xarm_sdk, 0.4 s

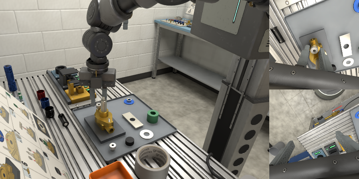R 412 -330 1129, 0 0 -100, 0 100 0, 110. L 582 57 946, 0 0 -100, -96 27 0, 25. Base. Camera 656 652 1325, -28 -83 -48, -96 29 6
right.set_servo_cartesian([412.0, -330.1, 1129.3, 180.0, 0.0, 180.0])
right.set_gripper_position(850)
left.set_servo_cartesian([582.3, 57.4, 945.7, -179.9, 0.1, -105.6])
left.set_gripper_position(197)
base.move(0.0, 0.0, 0.0)

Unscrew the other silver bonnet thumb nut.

right.set_servo_cartesian([412.1, -330.2, 1129.1, 180.0, 0.0, 180.0])
left.set_servo_cartesian([582.3, 58.6, 939.9, -180.0, 0.1, -122.2])
left.set_gripper_position(4)
base.move(0.2, 0.0, 0.0)
